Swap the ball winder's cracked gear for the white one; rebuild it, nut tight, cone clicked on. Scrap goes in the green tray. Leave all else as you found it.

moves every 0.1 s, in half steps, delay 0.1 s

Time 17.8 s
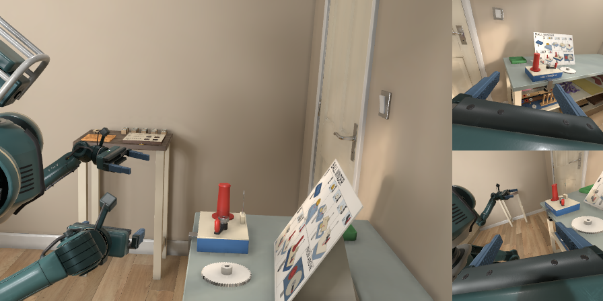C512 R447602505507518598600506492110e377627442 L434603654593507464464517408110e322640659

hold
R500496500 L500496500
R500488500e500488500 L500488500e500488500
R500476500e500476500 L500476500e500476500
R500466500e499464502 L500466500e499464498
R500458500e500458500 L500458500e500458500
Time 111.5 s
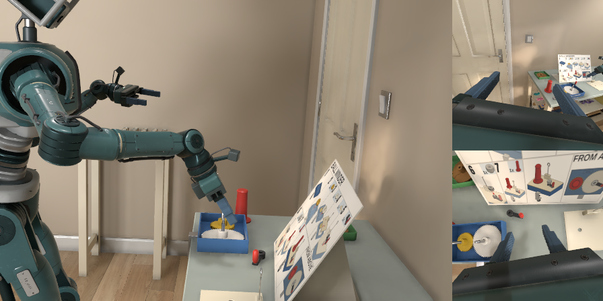C512 R510607544552585508514500401058e423552496 L436555715596507472471517406110e324593711

R529502396500510500500
R529504396499508502500
R529508396499508502500
R529512396499508502500
R530512398499508502500
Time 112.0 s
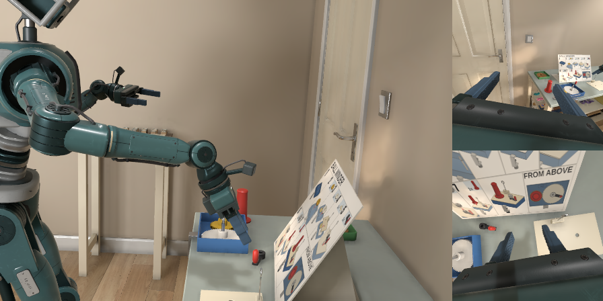C512 R518608516551586504506501400058e419547493 L436555715596507472471517406110e324593711

R528512406500508500500
R522510427500506500500
R514508452500504500500
R507502475
hold
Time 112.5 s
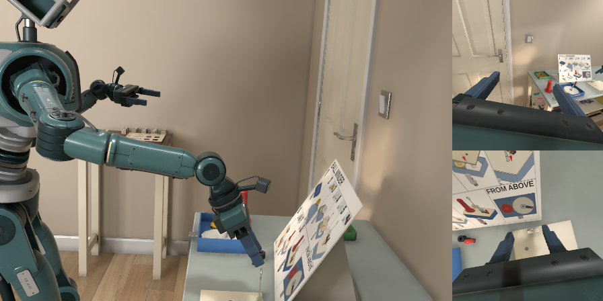C512 R523611497551586502501501400058e422550495 L436555715596507472471517406110e324593711

R500500500
hold
hold
R502514499
R505532497500502500500
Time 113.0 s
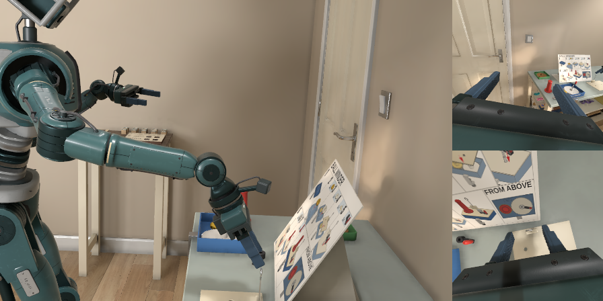C512 R524611497551586501501501400058e422550495 L436555715596507472471517406110e324593711

R507552498
R509564498
R507568498
R504566499498500499500
R504560499
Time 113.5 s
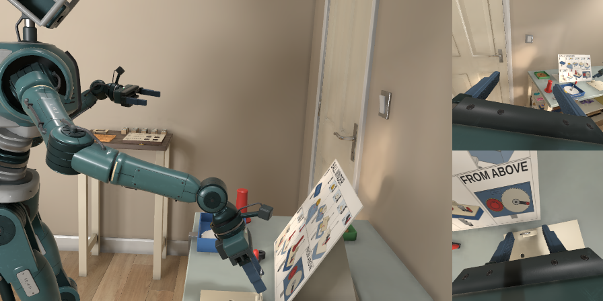C512 R525626496550586501500501400058e425557499 L436555715596507472471517406110e324593711

R504552499
R504542499
R502534501
R502518501
R500506500
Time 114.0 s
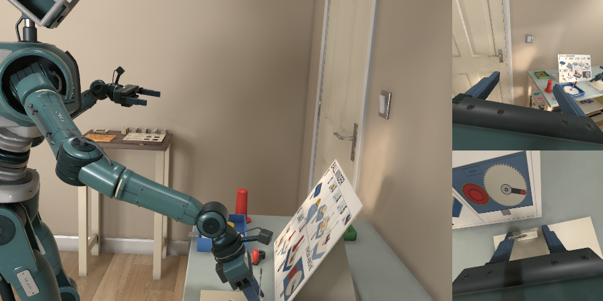C512 R526638496551586500501500400058e428564505 L436555715596507472471517406110e324593711

hold
R500500500500500500468
hold
hold
hold
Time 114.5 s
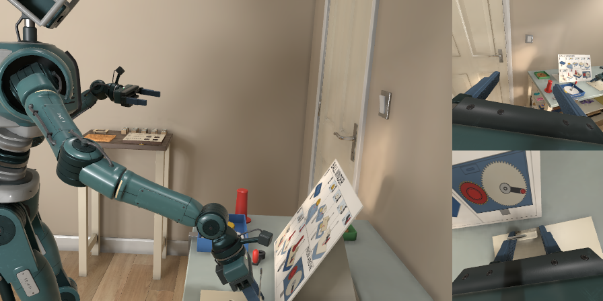C512 R526638496551586500500500400040e428565505 L436555715596507472471517406110e324593711

hold
hold
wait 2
R500482500
R499464504
R497452516
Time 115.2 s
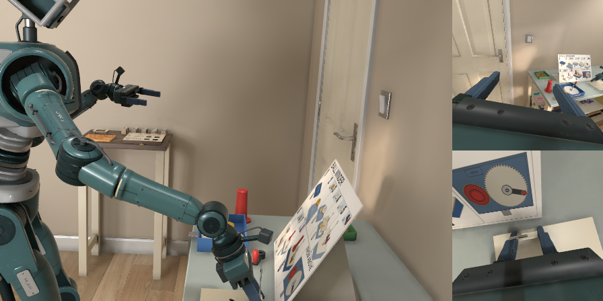C512 R526636496551586500500500400039e428564505 L436555715596507472471517406110e324593711

R496448534
R494450563
R493454586
R493456598
R495454601
